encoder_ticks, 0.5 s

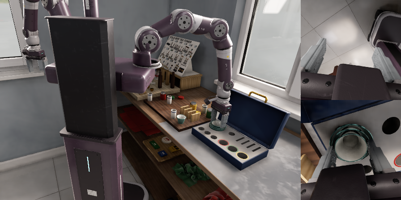R joints 69 61 28 78 -1 14 -15, 203 -556 70, -1 0 -100, -79 -62 0, 64. L joints 66 26 27 103 0 24 -66, 203 516 258, 0 0 -100, 0 -100 0, 94. Torso joints 839. Base. Camera -825 -400 645, 89 19 -42, 22 -97 3
2828,2742,2362,2937,2032,2203,1874,64,2804,2340,2356,3223,2048,2323,1293,94,839,0,0,2048

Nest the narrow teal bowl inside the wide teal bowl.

2829,2747,2361,2932,2031,2201,1874,79,2804,2339,2356,3223,2047,2323,1293,94,839,0,0,2048
